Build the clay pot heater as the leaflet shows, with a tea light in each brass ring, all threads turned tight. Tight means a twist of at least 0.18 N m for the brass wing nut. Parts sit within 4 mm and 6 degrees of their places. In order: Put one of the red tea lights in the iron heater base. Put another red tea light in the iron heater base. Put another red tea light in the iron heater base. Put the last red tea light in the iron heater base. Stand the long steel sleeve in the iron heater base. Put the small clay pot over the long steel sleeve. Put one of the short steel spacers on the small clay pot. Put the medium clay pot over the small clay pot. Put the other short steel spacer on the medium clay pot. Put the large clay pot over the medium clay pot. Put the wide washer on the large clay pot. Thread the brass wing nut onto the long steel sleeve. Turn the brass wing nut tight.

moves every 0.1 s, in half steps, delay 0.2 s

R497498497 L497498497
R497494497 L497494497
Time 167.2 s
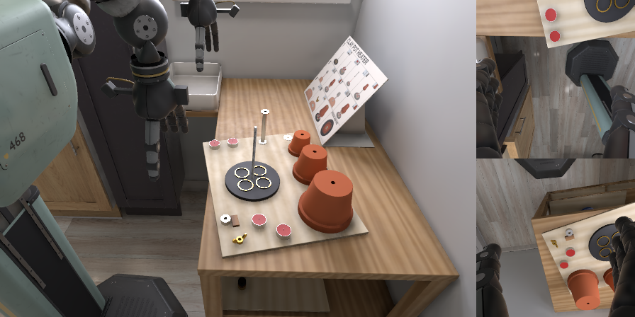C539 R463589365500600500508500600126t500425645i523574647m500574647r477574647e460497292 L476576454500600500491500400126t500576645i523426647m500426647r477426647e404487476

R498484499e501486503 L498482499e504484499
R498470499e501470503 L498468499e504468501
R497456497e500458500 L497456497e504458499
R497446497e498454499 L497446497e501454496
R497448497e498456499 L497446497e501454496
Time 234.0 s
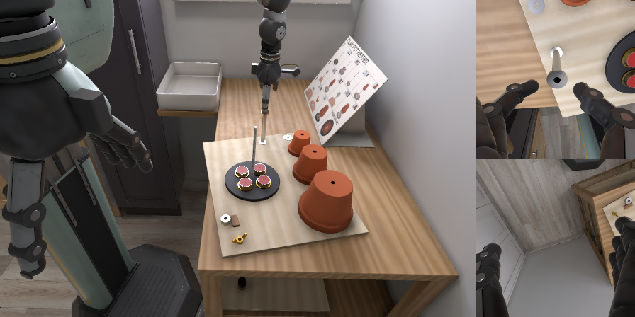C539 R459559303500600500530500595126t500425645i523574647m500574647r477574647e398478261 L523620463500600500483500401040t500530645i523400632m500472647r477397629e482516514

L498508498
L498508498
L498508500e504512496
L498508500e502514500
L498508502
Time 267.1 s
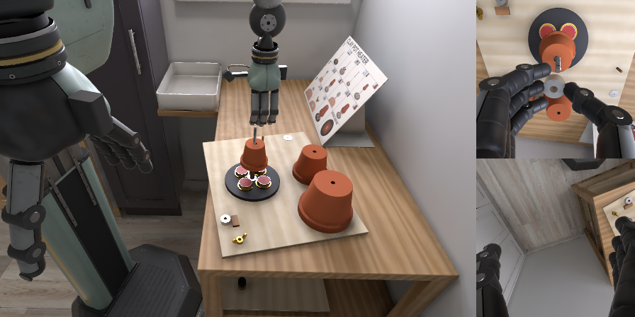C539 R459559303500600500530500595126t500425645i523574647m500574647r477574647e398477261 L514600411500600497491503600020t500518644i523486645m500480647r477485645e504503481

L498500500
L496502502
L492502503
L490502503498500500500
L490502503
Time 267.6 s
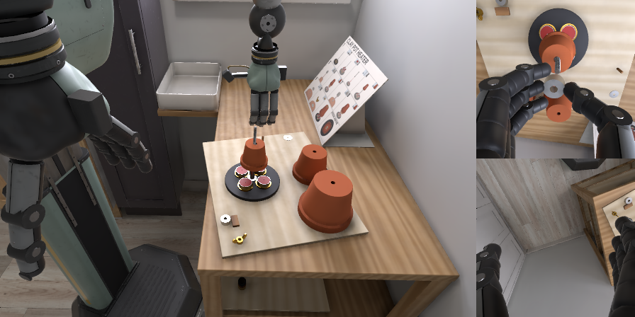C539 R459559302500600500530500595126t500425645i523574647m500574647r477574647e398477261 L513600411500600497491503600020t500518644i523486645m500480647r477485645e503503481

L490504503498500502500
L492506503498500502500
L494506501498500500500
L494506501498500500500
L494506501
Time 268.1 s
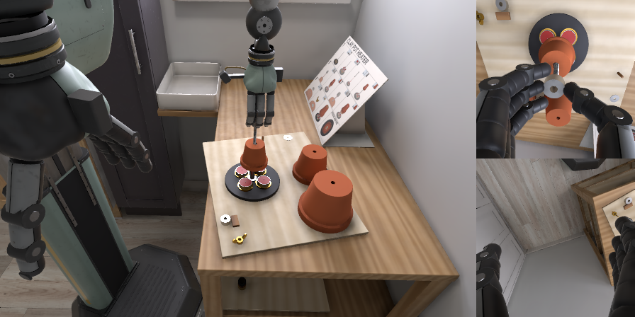C539 R459559303500600500530500595126t500425645i523574647m500574647r477574647e398477261 L512602411499600495491505599020t500518644i523486645m500480647r477485645e503504483

L496508502
L498508502
L498508502
L498508502
L498508502
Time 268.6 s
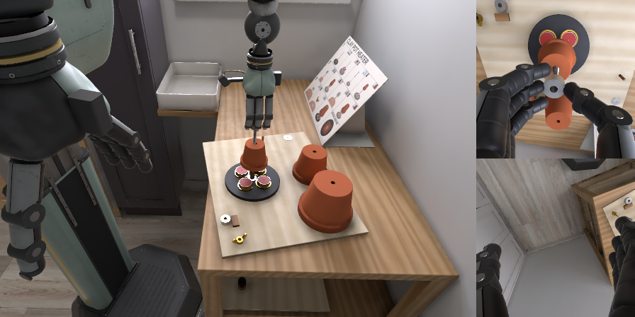C539 R459559303500600500530500595126t500425645i523574647m500574647r477574647e398477261 L511604411499600495491505599020t500518644i523486645m500480647r477485645e503506483

hold
hold
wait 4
L500500502
hold
hold
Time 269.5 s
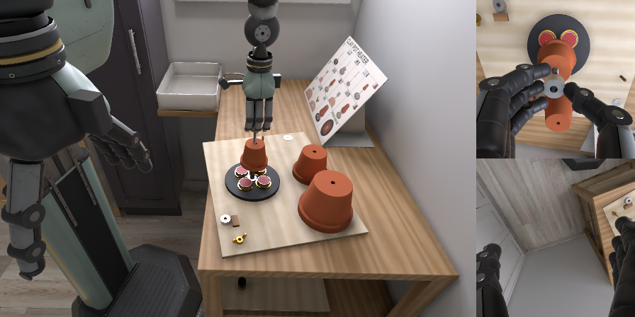C539 R459559303500600500530500595126t500425645i523574647m500574647r477574647e398477261 L511606412499600495491505599020t500518644i523486645m500480647r477485645e503507483

L496498502
L496500502
L496512502t500497499m500508498
L498528500498500498500
L498540500
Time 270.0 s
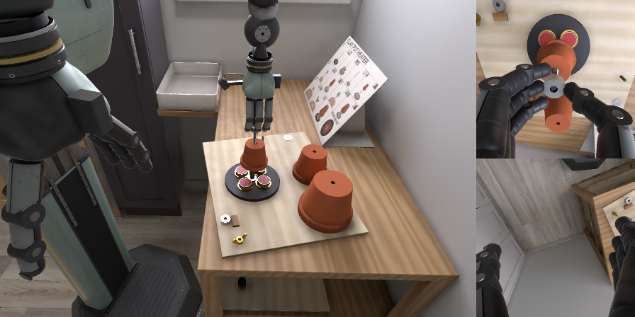C539 R459559303500600500530500595126t500425645i523574647m500574647r477574647e398477261 L511607412499600495491505599020t500518644i523486645m500480647r477485645e504507483

L498542502
L498532502
L498520502
hold
hold
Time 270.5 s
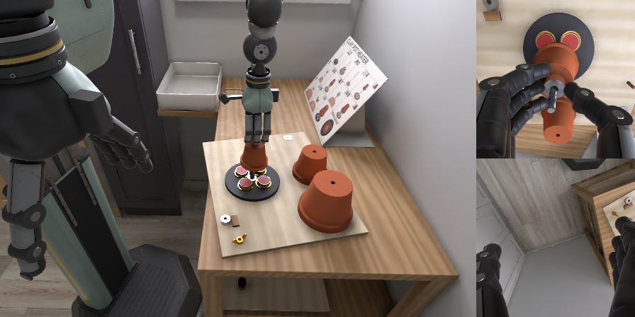C539 R459559303500600500530500595126t500425645i523574647m500574647r477574647e398477261 L511616412500600494491506599020t500519644i523486645m500480647r477485645e505513482

hold
Lt500498500m500504499
Lt500501500m500501500
Li500499500m500499500r500499500
hold
Lt500501500i500498500m500499500r500498500
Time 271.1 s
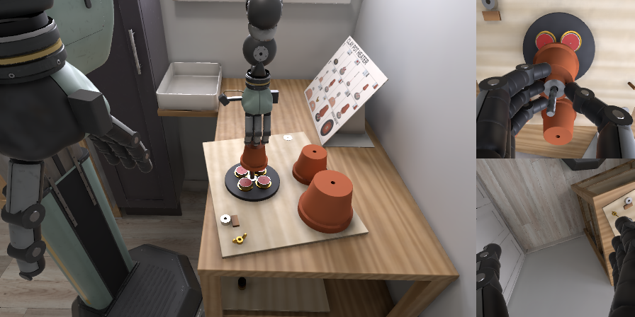C539 R459559303500600500530500595126t500425645i523574647m500574647r477574647e398477261 L511616412500600494491506599022t500520645i523486645m500480647r477485645e505513482

L498494500i500498500m500499500r500498500
L498472500t500505500i500494500m500495500r500494500e498478498
L498448500t500507500i500490501m500494500r500492501
L498432502m500496499r500492501
L498432502i500494501
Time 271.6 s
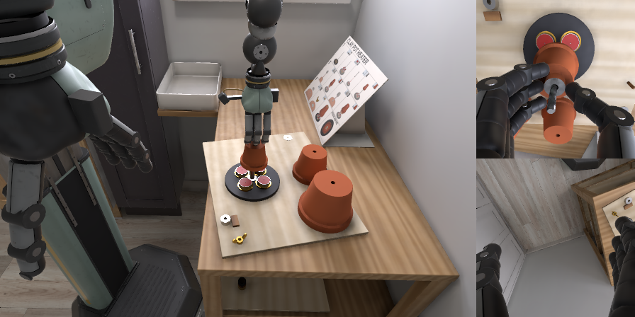C539 R459559303500600500530500595126t500425645i523574647m500574647r477574647e398478261 L511612412500600494491506599028t500522645i523482646m500476647r477481645e504509483

L500456500t500503500
L498484502i500498500
L498498502r500499500
hold
L502496502t500502500i500498500m500498500r500497500
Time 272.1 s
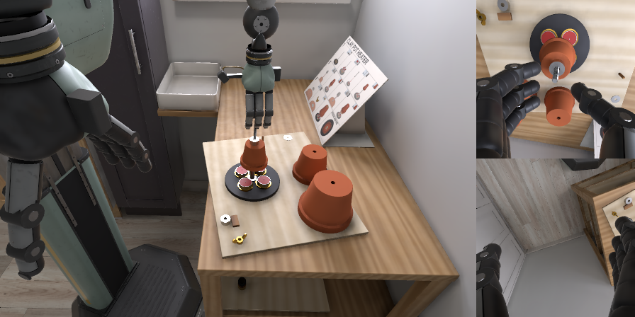C539 R459559303500600500530500595126t500425645i523574647m500574647r477574647e398478261 L511601412500600494491506599036t500528645i523474647m500474646r477474646e502505485

L512488505502492500500t500505500i500494500m500494500r500494500
L527480511502482500500t500509500i500491500m500491500r500491500
L552484519502474500500t500511500i500489500m500489500r500489500
L578496526504466500500t500512500i500489500m500489500r500488500e503496494
L594514525504464500500t500513500i500488500m500488500r500488500e510506481
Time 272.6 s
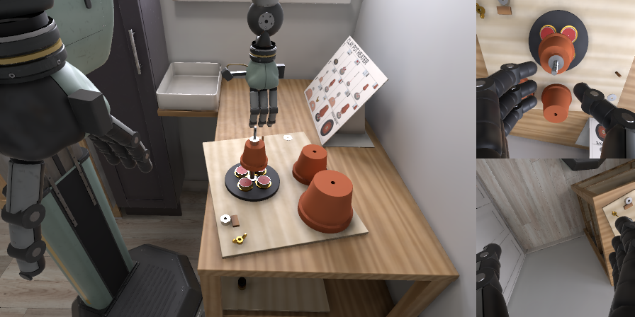C539 R459559303500600500530500595126t500425645i523574647m500574647r477574647e398478261 L516599413500600495482505598048t500533645i523468647m500468646r477468646e502504485

L600526522504464500500t500513500i500488500m500488500r500488500e515514471
L599540520504464500500t500513500i500488500m500488500r500488500e520522460
L595550513504468498500i500491500
L586562508502470498500t500506500m500495500
L574572507502474498500
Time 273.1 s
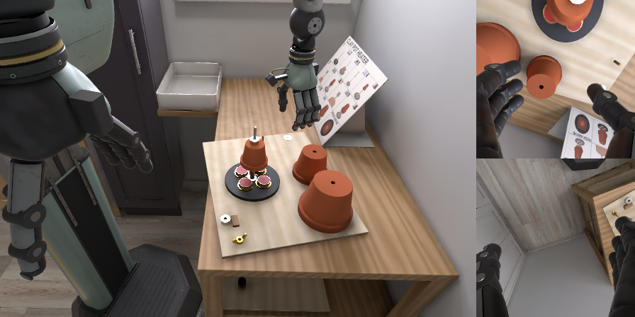C539 R459559303500600500530500595126t500425645i523574647m500574647r477574647e398477261 L542605419499600499451501587082t500550645i523450647m500450647r477450647e506508477

L556576504502480498500
L536570500500488498500
L518556500
L506540501500498498500
L498520500
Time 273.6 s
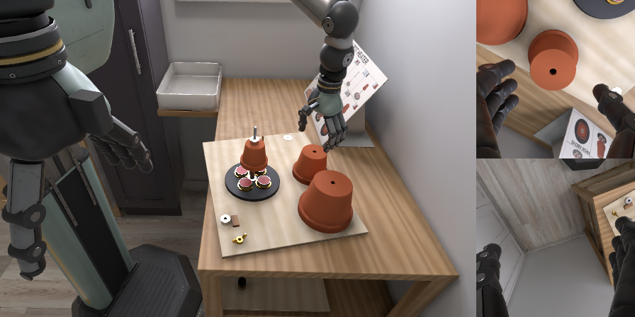C539 R459559303500600500530500595126t500425645i523574647m500574647r477574647e398478261 L558624420499600500436499576089t500554645i523447647m500447647r477447647e510520466

hold
hold
L498500502
hold
hold
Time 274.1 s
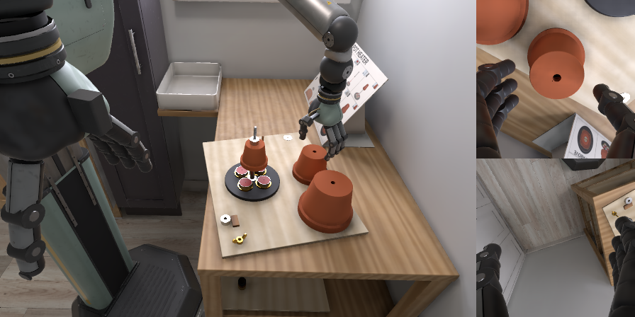C539 R459559303500600500530500595126t500425645i523574647m500574647r477574647e398478261 L558628420500600500435499576089t500554645i523447647m500447647r477447647e510522465

L498500502
L496504500
L496508500
L496508500
L496508502
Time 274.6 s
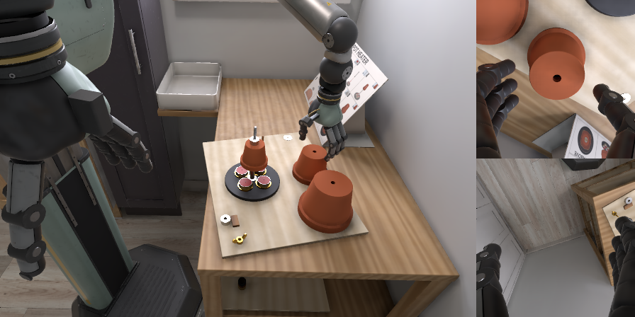C539 R459559303500600500530500595126t500425645i523574647m500574647r477574647e398478261 L558630420500600500435499576089t500554645i523447647m500447647r477447647e510522465

L496508502e503502490
L496510500
L496508500
L498508500
L498508502
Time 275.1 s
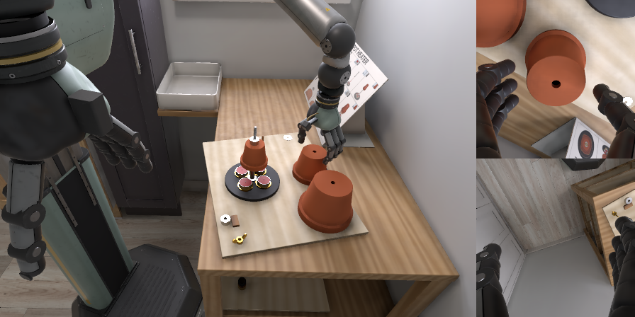C539 R459559303500600500530500595126t500425645i523574647m500574647r477574647e398478261 L557633420500600500435499576089t500554645i523447647m500447647r477447647e510523464

L496510502
L498510502
L498510500
L498508500498502500500
L498508502t500495500i500503500m500504500r500504500
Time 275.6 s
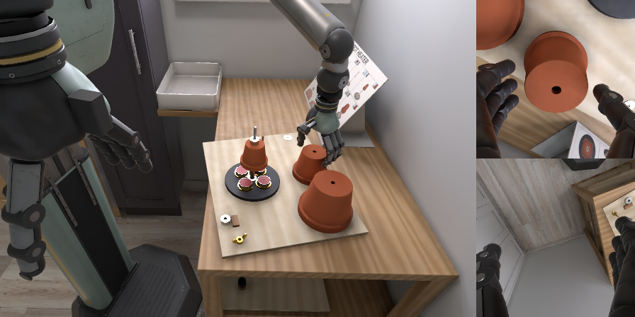C539 R459559303500600500530500595126t500425645i523574647m500574647r477574647e398478261 L557635420500600500435499576089t500554645i523447647m500447647r477447647e510525463

L498508502t500491500i500507500m500507500r500507500
L498510502t500488500i500510500m500510500r500510500
L498510502i500511500m500511500r500511500
L498506502t500505500i500511500m500511500r500511500
L498504500t500499500i500501500m500503500r500501500
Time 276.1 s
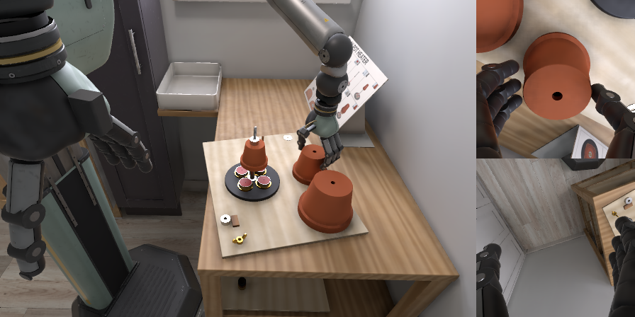C539 R459559303500600500530500595126t500425645i523574647m500574647r477574647e398478261 L557638420500600500436500577075t500548645i523454647m500454647r477455647e510527463

Lt500486500i500504500m500507500r500504500
Lt500471496i500508499m500511499r500507499
Lt500470496i500511499m500514499r500511499
L498490502t500468494i500514498m500520498r500516498
L498474500t500468494i500515498m500522498r500517498
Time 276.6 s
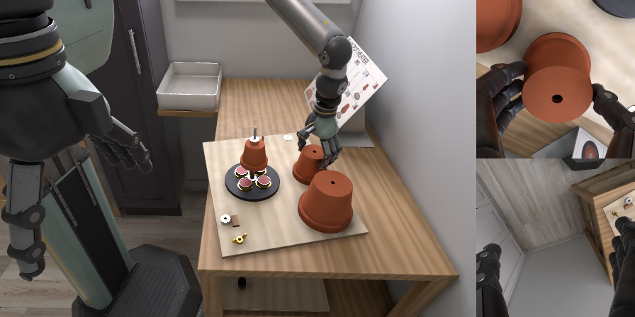C539 R459559303500600500530500595126t500425645i523574647m500574647r477574647e398478261 L557639420500600500436500577073t500546645i523461647m500455646r477460647e510527463

L498446500
L494420499
L488398501e496438520
L480386502
L474384501
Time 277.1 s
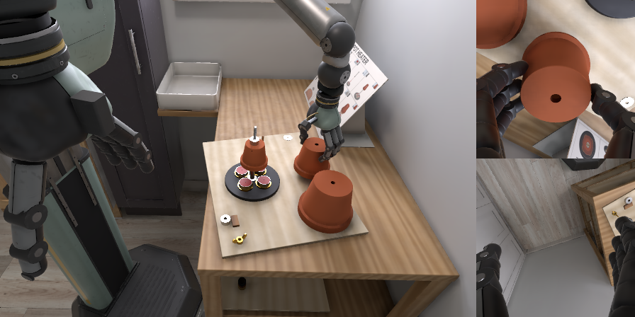C539 R459559303500600500530500595126t500425645i523574647m500574647r477574647e398478261 L557627420500600500436500577072t500546645i523462647m500455647r477461647e510518468

L468388501
L458390500e482428520
L446394497e476416516
L430404495e474426518
L414416492e472434517
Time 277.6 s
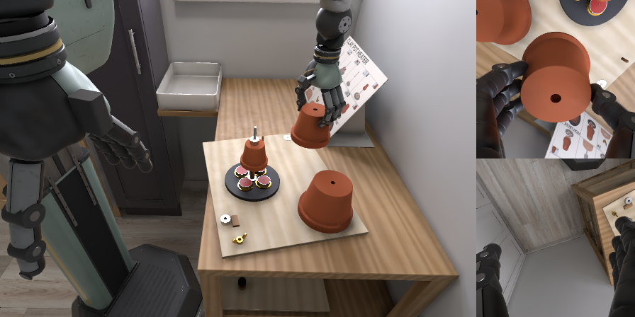C539 R459559303500600500530500595126t500425645i523574647m500574647r477574647e398478261 L549597420500600499436501577072t500546645i523462647m500455647r477461647e504499476

L403434484e473442513
L396460480502498502500e481462508
L396480476e492482503
L410498475e500496496
L430512477e505502490
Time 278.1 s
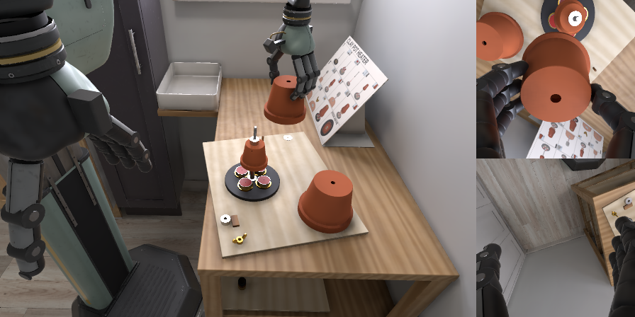C539 R459559303500600500530500595126t500425645i523574647m500574647r477574647e398477261 L525580415501600500435500576072t500546645i523462647m500455647r477461647e498487481

L453518483e507504487
L475512489
L488504497
hold
hold
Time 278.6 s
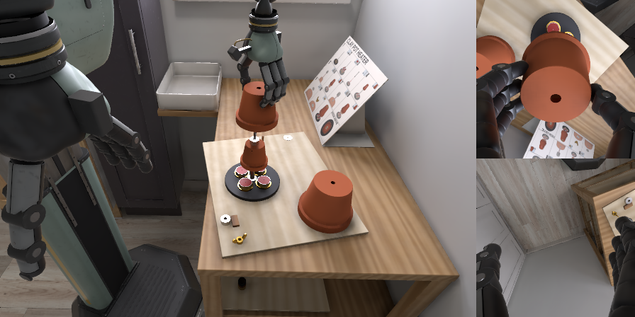C539 R459559302500600500530500595126t500425645i523574647m500574647r477574647e398478261 L511583410500600500435500576072t500546645i523462647m500455647r477461647e499487479

L498518504
L498540504
L498558504
L498570502
L498572502e519540486
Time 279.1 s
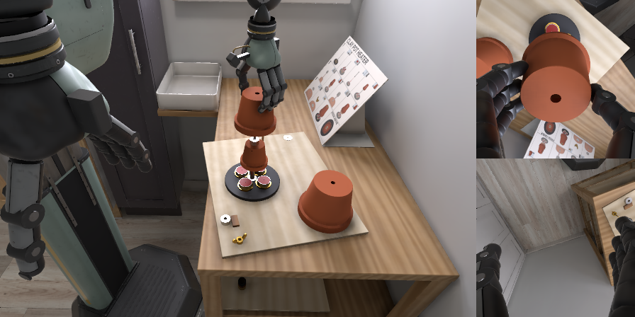C539 R459559303500600500530500595126t500425645i523574647m500574647r477574647e398478261 L511589411500600500435500576072t500546645i523462647m500455647r477461647e501492479

L498564502e516534485
L498548502e511526489
L496530502e507518493
L496512502e504510498
Le502504500
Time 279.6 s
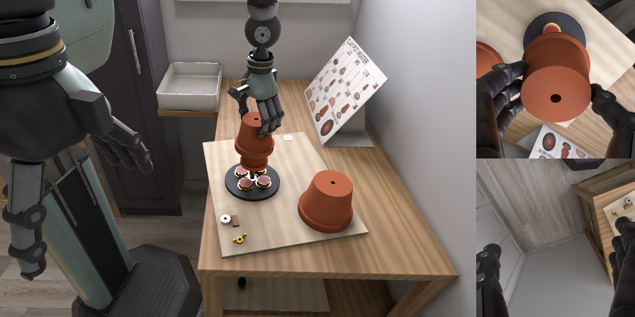C539 R459559303500600500530500595126t500425645i523574647m500574647r477574647e398478261 L511607411499600500435499576072t500546645i523462647m500455647r477461647e505500476

hold
hold
hold
L498498500
L500500500
L498504502
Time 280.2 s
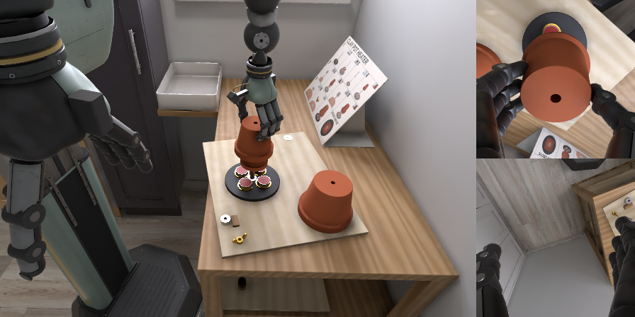C539 R459559303500600500530500595126t500425645i523574647m500574647r477574647e398477261 L511608411500600500435500576072t500546645i523462647m500455647r477461647e505501476

L498506502
L498508502
L498508500
L498508502
L498506502
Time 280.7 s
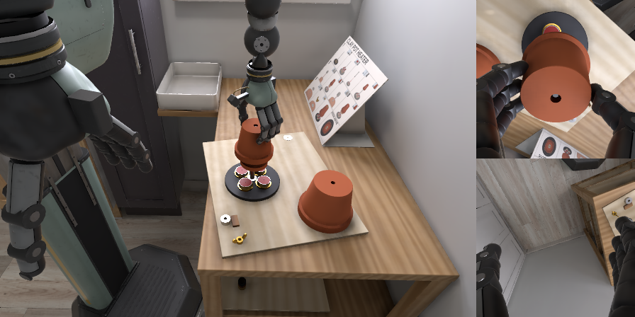C539 R459559303500600500530500595126t500425645i523574647m500574647r477574647e398477261 L511610411500600500435500576072t500546645i523462647m500455647r477461647e506502475

L498506502
L498506500
L498508500
L498508502
L498506502
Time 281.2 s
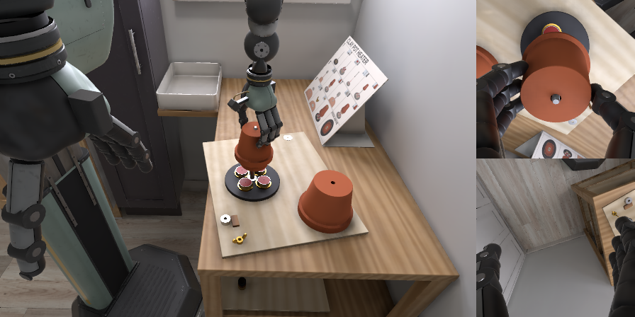C539 R459559303500600500530500595126t500425645i523574647m500574647r477574647e398477261 L511613411500600500435500576072t500546645i523462647m500455647r477461647e506504475

L498506502
L498508502
L498508502e502504496
L498508502e502500496
L498508502e502502496
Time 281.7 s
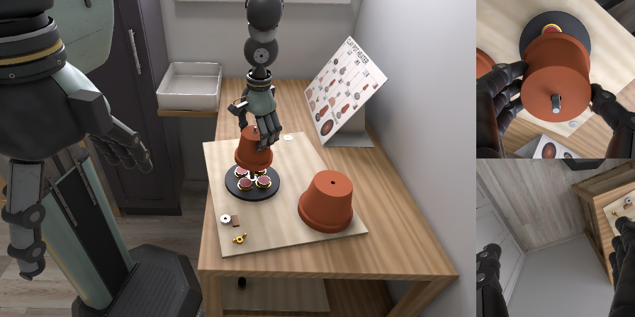C539 R459559303500600500530500595126t500425645i523574647m500574647r477574647e398477261 L511616411500600500435500576072t500546645i523462647m500455647r477461647e507506474

L498508500e503506494
L498506500e502506498
L496506502e502506496
L498506502e502504498
Le500502496
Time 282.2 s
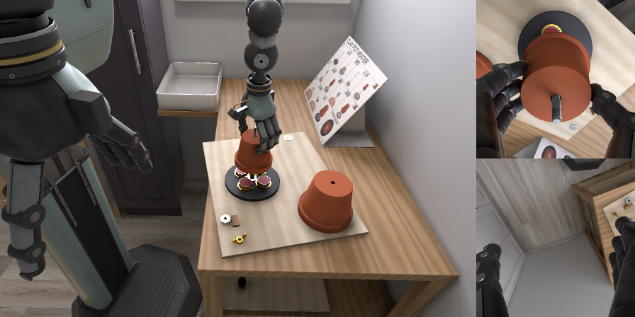C539 R459559303500600500530500595126t500425645i523574647m500574647r477574647e398477261 L511619411500600500435500576072t500546645i523462647m500455647r477461647e507507473

L498496502
hold
hold
R498498502
hold
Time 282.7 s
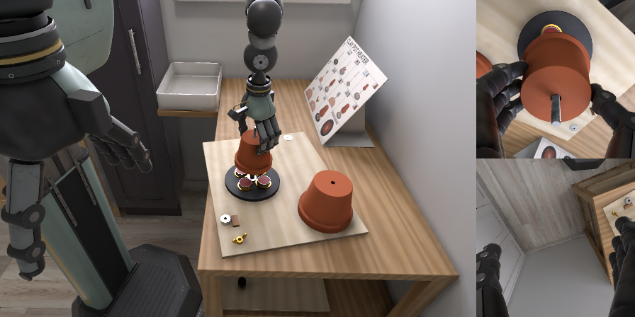C539 R459559303500600500530500595126t500425645i523574647m500574647r477574647e398478261 L511619411500600500435500576072t500546645i523462647m500455647r477461647e507507473

hold
Lt500474496i500512498m500518498r500513498
Lt500490500i500504500m500507500r500505500
Lt500501500i500499500m500499500r500499500
hold
Li500499500m500499500r500499500
L498496502t500501500i500499500m500499500r500499500
L498482502t500502500i500497500m500498500r500498500
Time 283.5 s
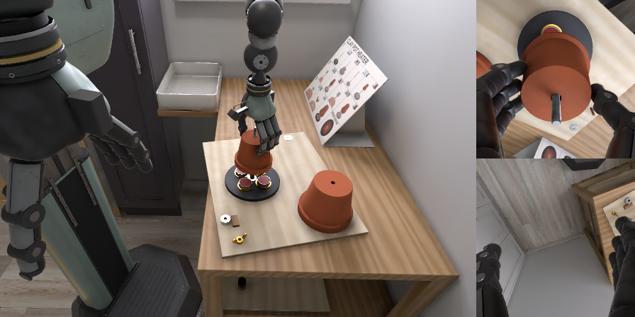C539 R459559303500600500530500595126t500425645i523574647m500574647r477574647e398478261 L511619411500600500435500576077t500548645i523460647m500454647r477459647e507507473

L498464502t500506500i500492500m500494500r500492500
L498446502t500508500i500487500m500492500r500488500
L498434502t500506500m500494500
L496438502t500503500m500498500
L498450502500500500500
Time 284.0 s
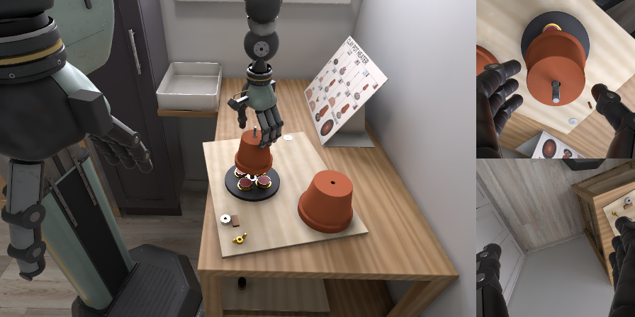C539 R459559303500600500530500595126t500425645i523574647m500574647r477574647e398478261 L511608411500600500435500576090t500554645i523449647m500447647r477449647e505501476

L498470500
hold
hold
L500500502
hold
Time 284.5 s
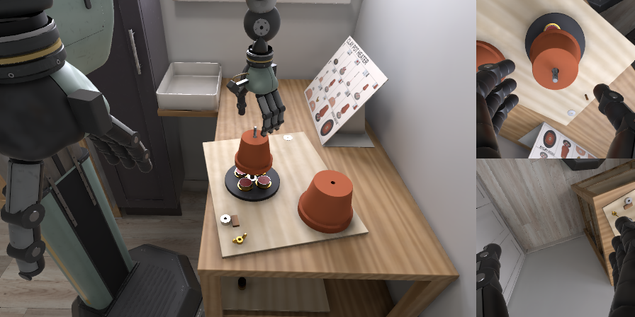C539 R459559303500600500530500595126t500425645i523574647m500574647r477574647e398478261 L511601411500600500435500576091t500555645i523447647m500446647r477447647e504498477

Lt500503501i500492500m500497501r500492500
Lt500510501i500475496m500491501r500475496
Lt500516501i500464491m500484501r500464491
L498498502t500514500i500464486m500484499r500464486
Li500477488m500489499r500477488
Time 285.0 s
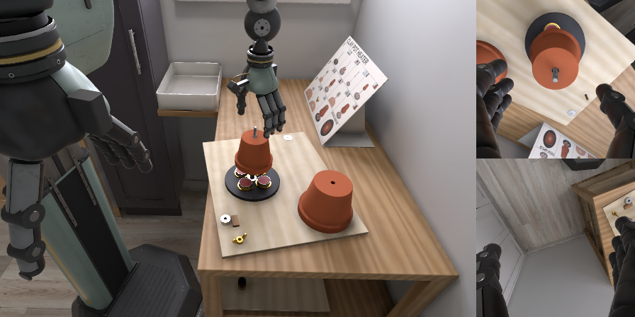C539 R459559303500600500530500595126t500425645i523574647m500574647r477574647e398478261 L511601411500600500435500576108t500563646i523425644m500437648r477425645e504498477

Lt500507499i500488492r500488492
Lt500505499i500492494r500492493
hold
L496496500500502500500t500499499m500502500
L493486491500510500500t500495500i500499499m500505500e503488490
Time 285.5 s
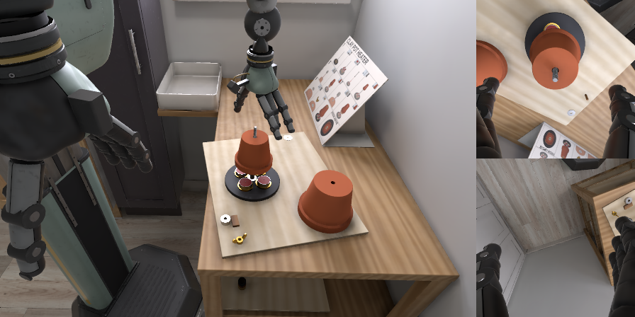C539 R459559303500600500530500595126t500425645i523574647m500574647r477574647e398478261 L511601411500600500435500576126t500575645i523398630m500426647r477399630e504498477

L484480476500518500500t500491500m500508500e505478474
L469496449498530498500t500490500m500510500
L455522425498538498500t500490500m500510500
L450548413498540500500t500492499m500511499
L453568411498540500500t500494499m500510499e525540390
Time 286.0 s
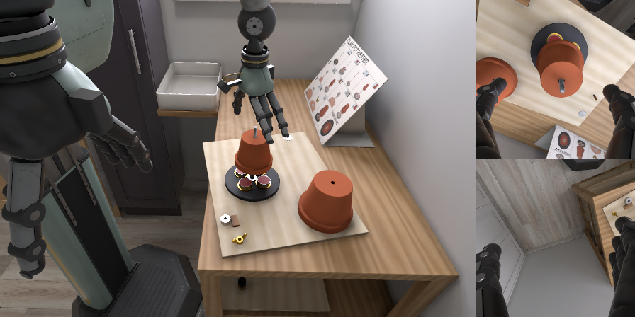C539 R459559303500600500530500595126t500425645i523574647m500574647r477574647e398477261 L505601401501600499453501588108t500564646i523397629m500438647r477398629e506496467

L458584415498538498500t500494500m500510500e519548387
L463590426498534498500t500494500m500510500e510556397
L466600436498530500500t500493500m500511500
L473604447498526500500t500492500m500512500
L480602460496522500500t500491500m500512500
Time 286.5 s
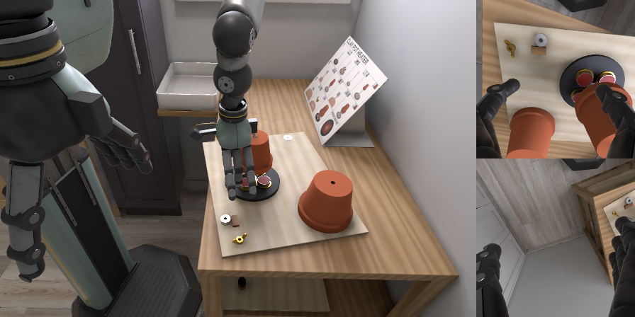C539 R459559302500600500530500595126t500425645i523574647m500574647r477574647e398477261 L495624378500600499485501599084t500555645i523397629m500454647r477398629e511511438

L488596477496518500500t500491500m500512500e491566453
L495576489498512498500t500491500m500512500e493550473
L498552498498506498500t500491500m500505500e495548491
L498526504498502500500t500492500m500505500e498532502
L500506504t500491500m500504500e500512504
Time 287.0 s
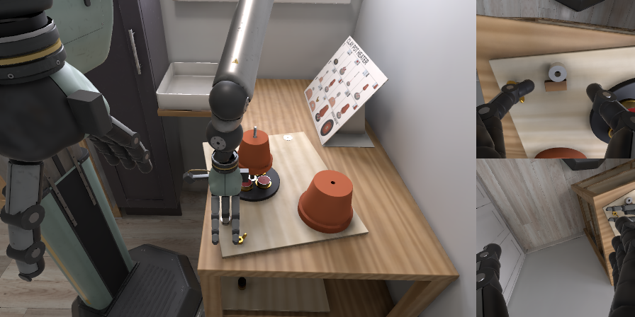C539 R459559302500600500530500595126t500425645i523574647m500574647r477574647e399477261 L492647371500600498499502600056t500544645i523397629m500470647r477398629e509528428

Lt500490500
Lt500489500
Lt500493498i500502502m500512497r500500501
Lt500499499i500501500m500501500
L498500502t500498500m500498501
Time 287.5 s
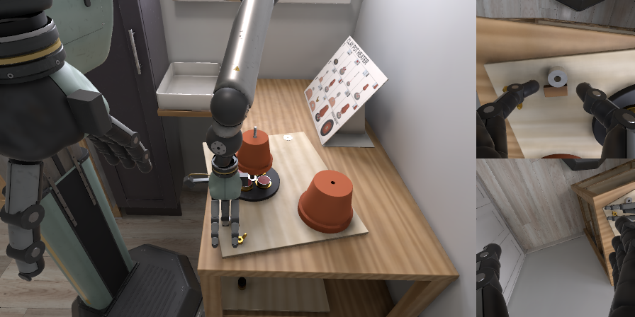C539 R459559302500600500530500595126t500425645i523574647m500574647r477574647e398477261 L492648371500600497499503600038t500531645i523397629m500475646r477397629e509529428

L496504504t500498500i500499499
L496508504i500496496m500497500
L496510504t500498500i500496496m500499500
L496510502i500496497
L498508502i500498498e498514500
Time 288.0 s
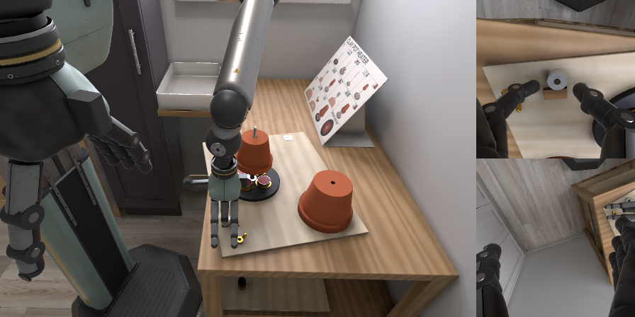C539 R459559302500600500530499595126t500425645i523574647m500574647r477574647e398477261 L491650372500600497499503600037t500529645i523400631m500474647r477398629e509530428

L500508502t500498500m500503500e498518502
L500508504t500495500i500499499m500507500e498518502
L498508504t500491500m500510500e498512500
L498508502t500490500m500505500
L498506502t500496500m500505500
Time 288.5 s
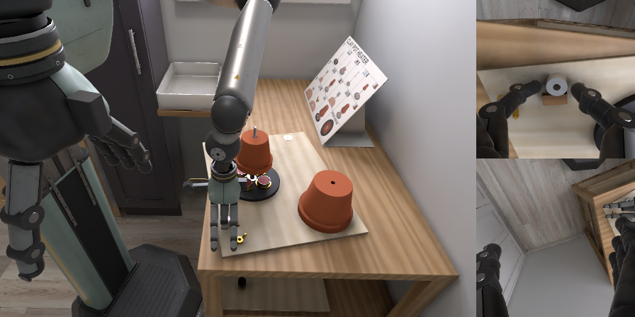C539 R459559302500600500530499595126t500425645i523574647m500574647r477574647e398477261 L491653372500600497499503600028t500525645i523398629m500479647r477398630e509534429

L498504502t500501500m500501499
Lt500499499i500502501m500507498
Lt500494498i500506505m500511496r500504503
Li500506505r500508506
Li500506505
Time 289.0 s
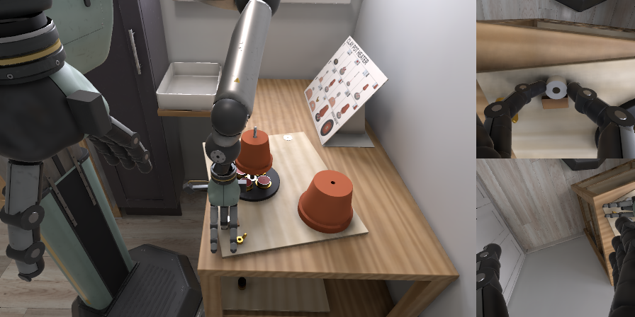C539 R459559302500600500530499595126t500425645i523574647m500574647r477574647e398477261 L491654371500600497499503600020t500522645i523400631m500483646r477399630e508535428

Li500506505r500506505
Li500507505r500507504
Li500507504r500507504
L500490504i500507504r500507504
L500472504t500494498i500507504r500507504
